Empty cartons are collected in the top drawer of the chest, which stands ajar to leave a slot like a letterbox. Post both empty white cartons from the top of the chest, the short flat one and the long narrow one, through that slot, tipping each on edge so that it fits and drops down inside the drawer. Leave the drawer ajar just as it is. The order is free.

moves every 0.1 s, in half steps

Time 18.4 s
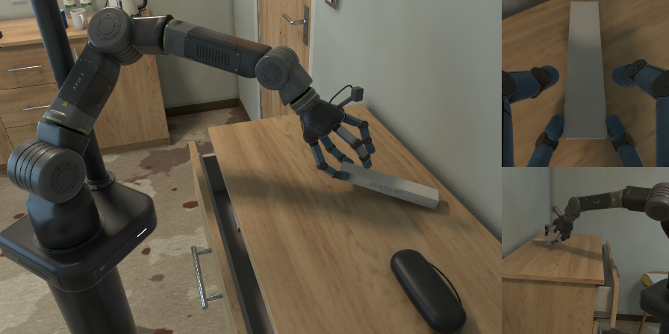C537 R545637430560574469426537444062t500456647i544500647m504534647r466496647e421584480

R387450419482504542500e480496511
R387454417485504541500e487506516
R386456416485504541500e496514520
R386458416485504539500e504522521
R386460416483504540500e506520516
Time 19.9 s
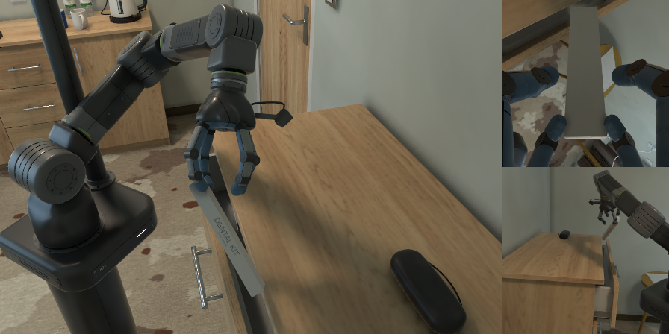C537 R481614383487578439428450452062t500456647i544500647m504534647r466496647e434601484

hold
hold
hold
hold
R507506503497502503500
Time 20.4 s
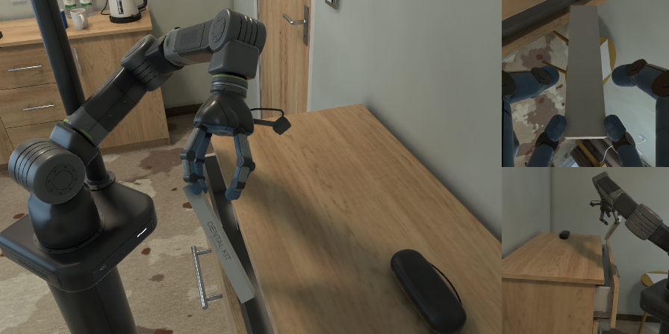C537 R480614382483576437430446453062t500456647i544500647m504534647r466496647e435602484

R515514506496502505500
R520526509
R519534506
R521548507
R524558506
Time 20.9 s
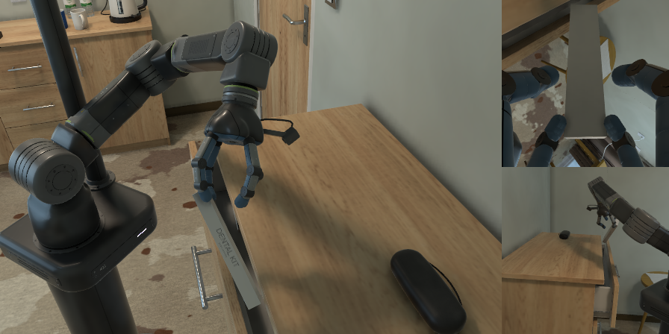C537 R483619383481575436431444455062t500456647i544500647m504534647r466496647e436606485

R525566507
R525570507
R523570508
R521570507
R521570507
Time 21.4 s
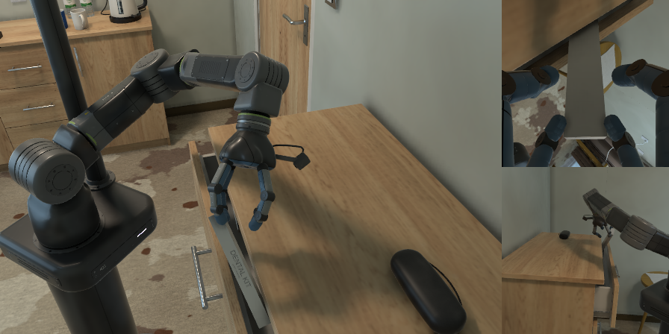C537 R488634385481575436431444455062t500456647i544500647m504534647r466496647e438611487

R521568507
R517554505
R512538503
hold
hold
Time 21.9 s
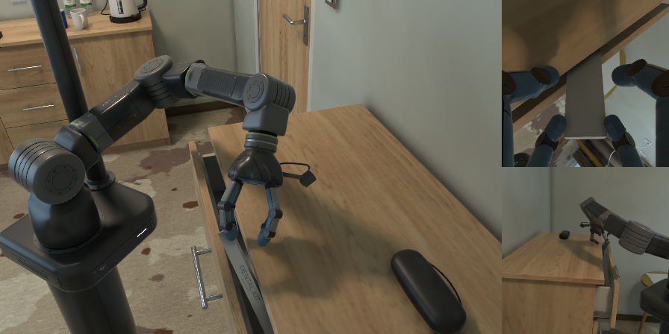C537 R491643385481575436431444455062t500456647i544500647m504534647r466496647e439616488

R502502501
hold
hold
Rm500512501r488500501
Rm500514502r486500502
Rm500514502r486499502
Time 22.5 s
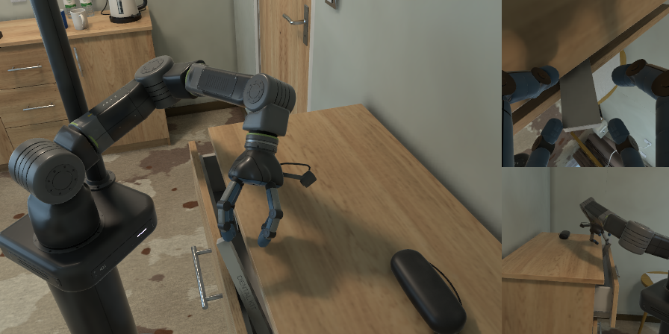C537 R491643385481575436431444455072t500456647i544500647m503544648r455496648e439616488

Rm500514501r486500501
Rm498514500r486502500
Rm497514500r486503500
Rm497514499r486503499
Rm498514498r486502498
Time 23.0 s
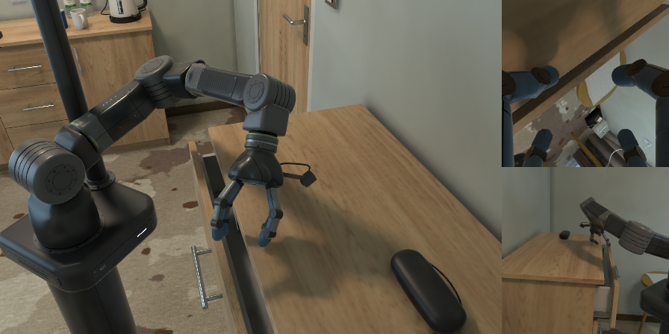C537 R491643385481575436431444455092t500456647i544500647m500565649r435499649e439616488

Rm499514498r487501498
hold
hold
hold
R500482500t500486500i514500500m500482500r518500500
R500460500t500481500i519500500m500487500r513500500
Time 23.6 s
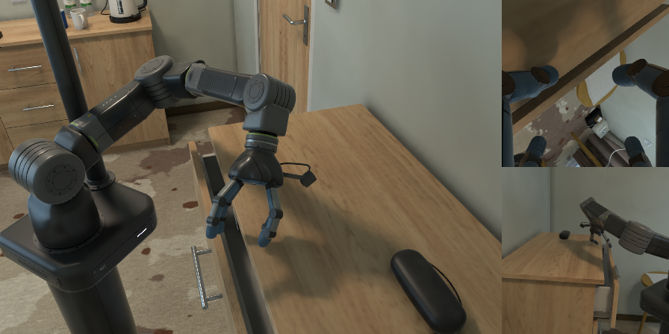C537 R491643385481575436431444455103t500453647i547500647m500572647r428500647e439616488

R500430500t500478499i522500499m500496499r503500499e504478486
R498412499t500482499i520500499m500510499r489500499
R498402499t500482500i519500500m500516500r484500500
R500404500t500482500i518500500m500518500r483500500
R500420500t500490501i513500500r488500500
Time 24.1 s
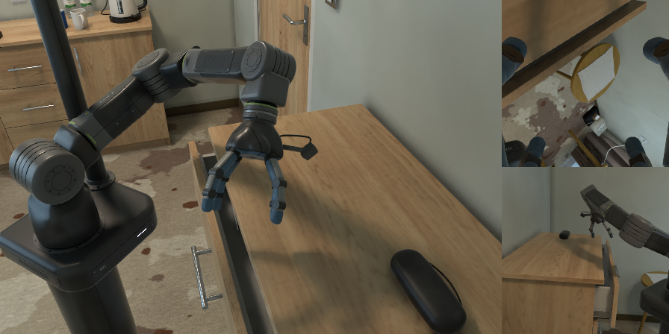C537 R491627385481575436431444455144t500420647i580500647m500580647r420500647e440609484

R500438500t500495501
R500462500t500496500
Rt500498499
Rt500500499
hold
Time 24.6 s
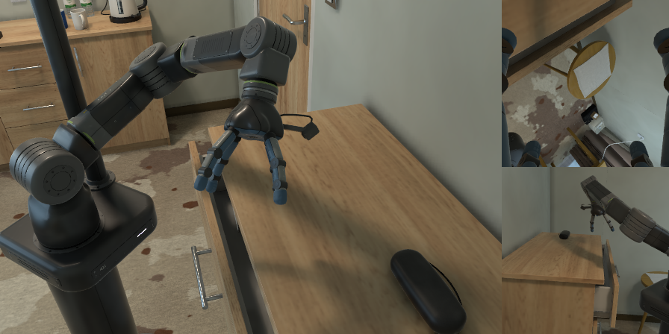C537 R491618385481575436431444455150t500414647i586500647m500586647r414500647e440606481

hold
hold
hold
hold
hold
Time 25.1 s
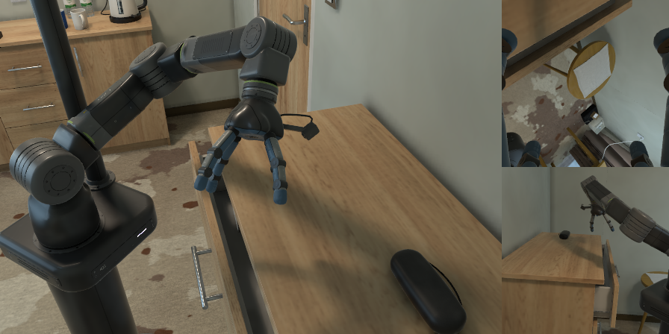C537 R491618385481575436431444455150t500414646i586500647m500586647r414500647e440606481

hold
hold
hold
hold
hold
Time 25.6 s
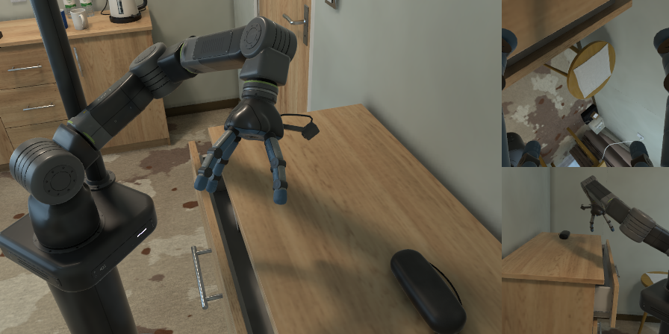C537 R491618385481575436431444455150t500414646i586500647m500586647r414500647e440606481

done
